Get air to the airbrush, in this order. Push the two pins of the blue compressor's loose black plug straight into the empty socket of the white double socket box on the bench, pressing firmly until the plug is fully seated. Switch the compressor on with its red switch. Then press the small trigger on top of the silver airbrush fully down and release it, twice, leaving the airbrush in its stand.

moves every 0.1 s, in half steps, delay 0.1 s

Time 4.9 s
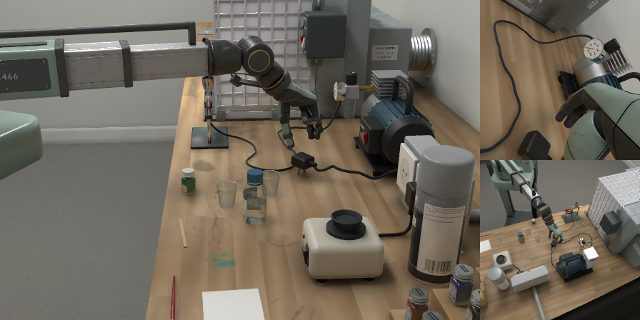C523 R535613562520595477572501570063t515508625i524585625m506586626r490540566e483563546

R499546496t500504500i500495500m500495500
R501546496i500495500m500494500
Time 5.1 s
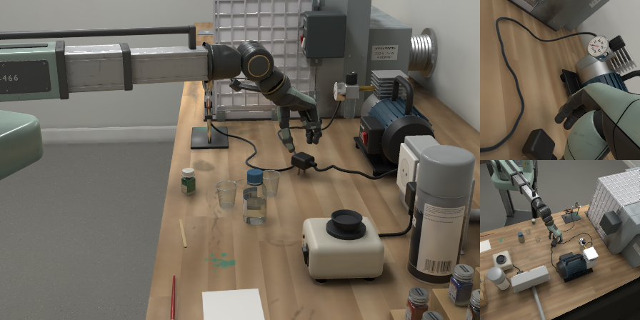C523 R535616562521595477572501570057t515510625i524582625m506583626r490540566e483565545

R499536498500500500500t500504500i500495500m500494500
R499524498t500504500i500495500m500494500
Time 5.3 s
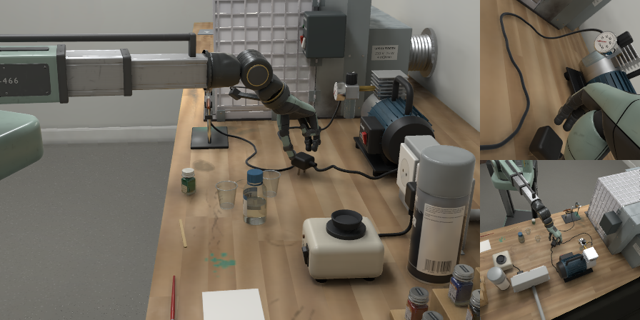C523 R535620562521595478571500570051t515513625i524579625m506579626r490540566e483569545

R499512498t500504500i500495500m500494500
Rt500504500i500495500m500494500
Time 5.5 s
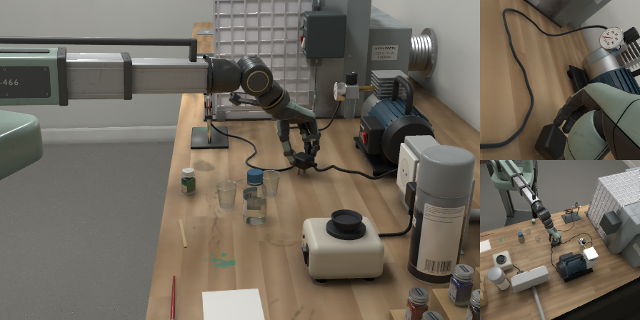C523 R535623562521595478571501570046t515515625i524576626m506575626r490540566e483572545

Rt500505500i500495500m500494500
Rt500505500i500495500m501494500
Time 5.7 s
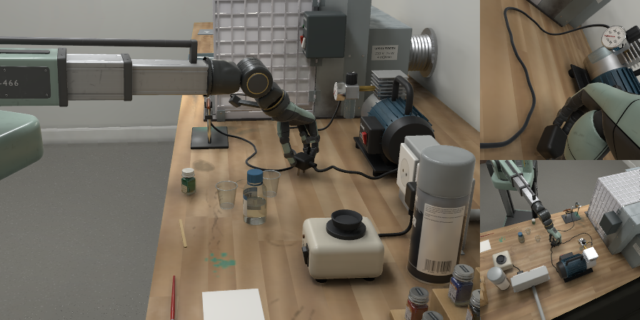C523 R535624562521595477571501570041t515517625i524573625m506572626r490540566e483572545

Rt499500500i500495500m501499499
Rt500502500i500499500m500497499
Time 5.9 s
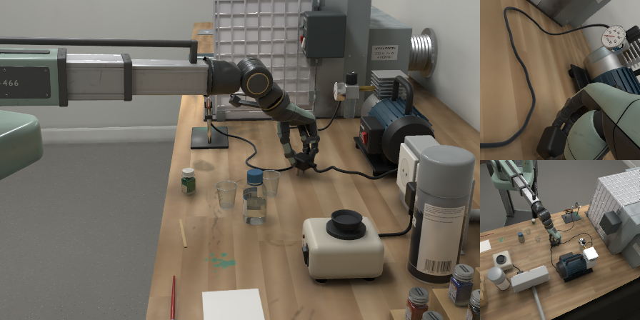C523 R535624562521595477571501570037t515518625i524571626m506570626r490540566e483572545

Rt501515497i499494498m499492497r500500499
Rt503529492i499489496m499486495r500500497
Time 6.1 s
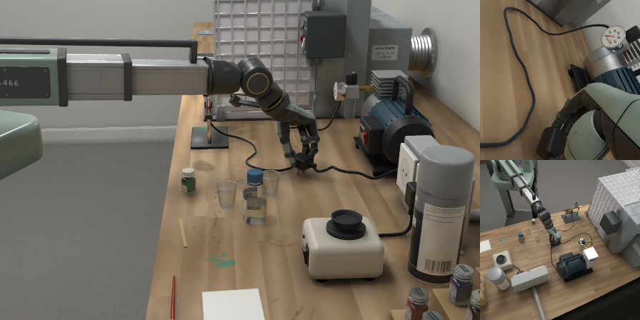C523 R535624562521595477571501570038t515517625i524569626m507570626r490540566e483572545

Rt504537488i498484495m499483493
Rt503535488r500500497
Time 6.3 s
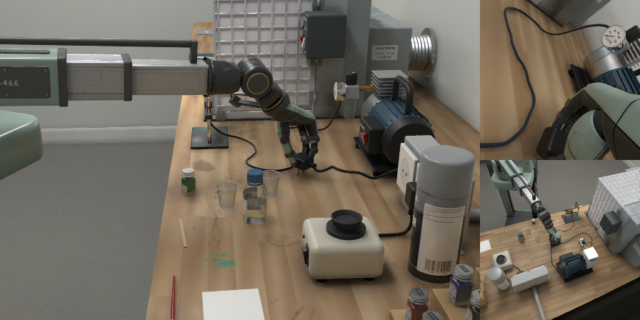C523 R535624562521595477571501570035t515519625i524569625m506569626r490540565e483572545

R499498498i498483495m500481492r500500497
Rm500481493
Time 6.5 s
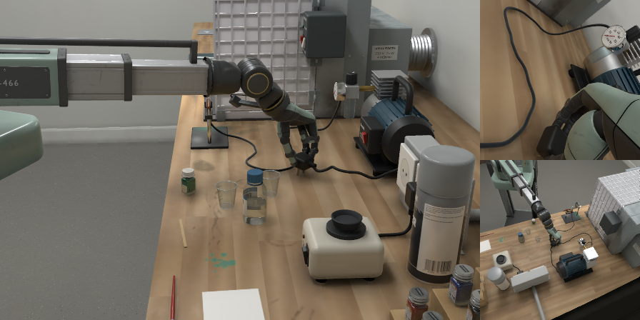C523 R535624562521595477571501570034t516521624i524569625m506569626r490540563e483572545

Rr500500497
hold
